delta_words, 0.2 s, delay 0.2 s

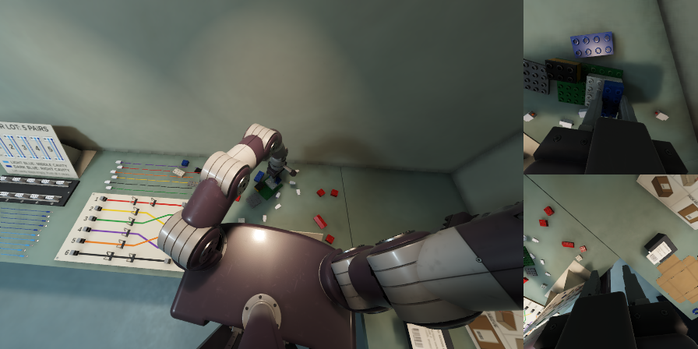R 467 523 90, 1 100 0, 75 -1 -66, 42. L 72 877 486, 0 100 0, 72 0 70, 30. Base. Head 12 60. Camera 926, 0 87 50, 100 0 0

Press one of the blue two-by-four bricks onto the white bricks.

R right 0 L down 5 tipaway 0 close 10 B500500500
